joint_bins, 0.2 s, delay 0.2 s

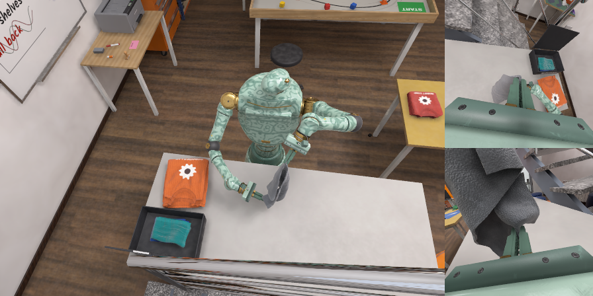R joints 49 20 -51 76 -75 43 -86, 571 35 183, 26 95 -14, 96 -26 1, 4. L joints 132 41 -84 97 126 -90 77, 521 123 565, 60 -37 -71, -30 -92 23, 3. Torso joints 346. Base. Camera 1208 56 1766, -51 -18 -85, -19 98 -9

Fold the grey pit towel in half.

139 147 120 147 118 133 150 0 119 136 134 130 137 126 101 1 128 128 128 128
